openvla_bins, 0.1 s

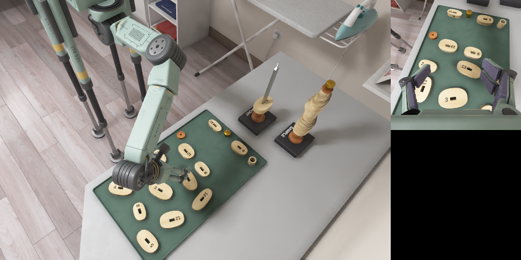R -76 118 914, 37 1 93, 82 48 -32, 105. Base. Camera 937, 4 -56 -83

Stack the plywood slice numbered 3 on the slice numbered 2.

118 141 127 129 125 124 223 128 128 128
